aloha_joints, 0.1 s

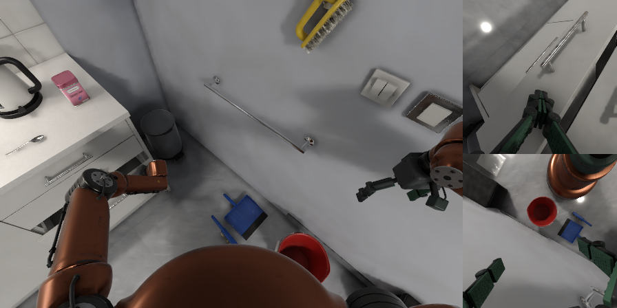R joints 127 121 -107 139 109 -92 41, 372 -450 518, 0 1 -100, -1 100 1, 138. L joints 70 39 -121 64 59 -64 59, 652 503 71, 11 69 -71, 13 70 70, 0. Torso joints 309. Camera 143 -2 1119, 54 -1 -84, -2 -100 0
[1.226, 0.686, -2.118, 1.113, 1.025, -1.121, 1.033, 0.00, 2.217, 2.112, -1.866, 2.432, 1.896, -1.613, 0.711, 1.00, 0.309]

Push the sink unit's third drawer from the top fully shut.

[1.181, 0.624, -2.097, 0.857, 1.089, -1.032, 0.862, 0.00, 2.217, 2.111, -1.866, 2.432, 1.897, -1.613, 0.711, 1.00, 0.309]
